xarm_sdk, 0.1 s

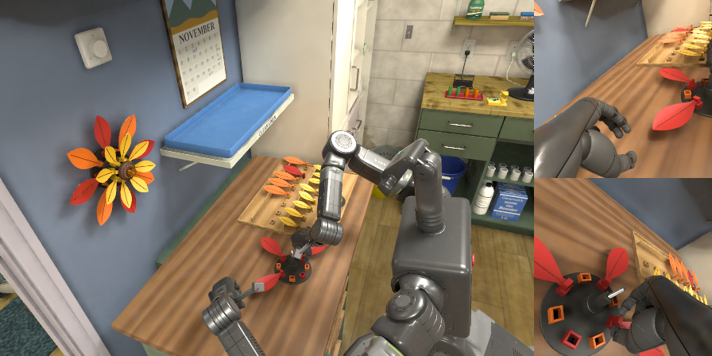R 425 -1 35, -3 -12 -99, 90 -44 3, 7, tips 15 31 125, 16 63 126, 7 44 71, -10 41 63, -22 40 58. L 533 249 63, -8 -37 -93, -78 60 -17, 26, tips 15 -26 124, 24 -68 126, 6 -67 125, -10 -40 66, -21 -39 60. Base. Camera 145 752 920, 38 -73 -57, -90 -42 -6
right.set_servo_cartesian([425.3, -1.3, 35.0, 178.5, 6.7, 63.8])
right.set_gripper_position(64)
right.move_thumb(15.3, 31.2, 124.7)
right.move_index(15.7, 63.0, 125.6)
right.move_middle(6.6, 43.7, 70.6)
right.move_ring(-9.9, 41.4, 63.2)
right.move_little(-21.7, 39.7, 57.9)
left.set_servo_cartesian([533.4, 248.9, 62.9, -169.6, -19.8, -131.2])
left.set_gripper_position(233)
left.move_thumb(15.0, -26.1, 124.5)
left.move_index(23.5, -67.5, 125.7)
left.move_middle(6.2, -67.4, 125.1)
left.move_ring(-9.7, -40.0, 66.3)
left.move_little(-21.3, -39.1, 59.7)
base.move(0.0, 0.0, 0.0)

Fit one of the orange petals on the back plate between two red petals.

right.set_servo_cartesian([431.2, -11.2, 53.9, 178.2, 6.2, 65.7])
right.set_gripper_position(73)
right.move_thumb(15.3, 30.2, 124.7)
right.move_index(15.7, 64.0, 125.6)
right.move_middle(5.8, 43.5, 71.9)
right.move_ring(-9.9, 41.0, 64.1)
right.move_little(-21.3, 39.4, 58.8)
left.set_servo_cartesian([533.3, 249.0, 63.0, -169.6, -19.8, -131.2])
left.set_gripper_position(235)
left.move_thumb(15.2, -26.5, 124.1)
left.move_index(23.6, -67.6, 126.0)
left.move_middle(6.2, -67.5, 125.1)
left.move_ring(-9.7, -40.0, 66.6)
left.move_little(-21.0, -39.3, 59.8)
base.move(0.1, 0.0, 0.0)
